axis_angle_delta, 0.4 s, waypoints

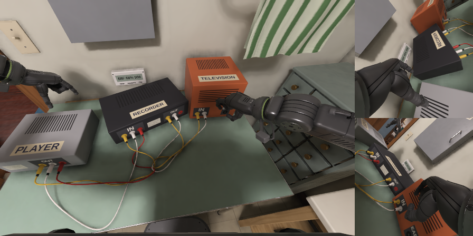R 452 -160 172, 37 20 -91, 60 70 40, 13, tips 14 21 90, 14 58 91, 5 37 62, -8 34 55, -18 33 50. L 486 392 207, -1 0 -100, -80 60 1, 51, tips 13 4 105, 13 -82 106, 5 -37 62, -9 -33 55, -18 -33 50. Base. Head 0 50. Camera 128 0 528, 64 0 -77, 0 -100 0

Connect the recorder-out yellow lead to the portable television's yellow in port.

right position: 0.0 0.0 0.0; gripper: 1.4; thumb: 0.0 -0.1 0.0; index: 0.0 0.0 0.0; middle: 0.0 0.0 0.0; ring: 0.0 0.0 -0.1; little: 0.0 0.0 -0.1
left position: -2.2 0.4 0.9; rotation: 0.46 -0.88 0.04 0.7; gripper: 5.0; thumb: 0.0 0.0 0.0; index: 0.0 0.0 0.0; middle: 0.0 0.0 0.0; ring: 0.0 0.0 0.0; little: 0.0 0.0 0.0
base: 0.0 0.0 0.0
head: 0.1 0.0
